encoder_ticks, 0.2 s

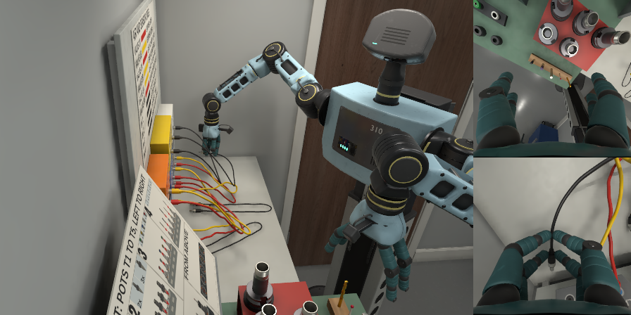R joints 43 117 -83 99 109 -53 -64, 222 -609 920, -1 2 -100, 76 65 1, 0, tips 19 -8 130, 19 8 129, -19 11 131, -19 -13 131. L joints 91 53 -65 96 -86 116 -46, 471 269 1175, 0 0 -100, 0 -100 0, 112, tips 19 66 131, 19 -66 131, -19 -66 131, -19 66 131. Torso joints 758. Base. Camera 952 484 1646, -54 -68 -49, -80 60 5
2535,3376,1102,3174,3283,1447,1323,0,19,-8,130,19,8,129,-19,11,131,-19,-13,131,3088,2655,1306,3144,1070,3363,1526,112,19,66,131,19,-66,131,-19,-66,131,-19,66,131,758,0,0,2048

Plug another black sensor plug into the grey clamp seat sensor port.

2556,3304,1153,3059,3273,1374,1124,0,19,-2,127,19,-1,125,-19,-2,125,-19,1,125,3088,2655,1306,3145,1070,3363,1526,112,19,66,131,19,-66,131,-19,-66,131,-19,66,131,758,0,0,2048
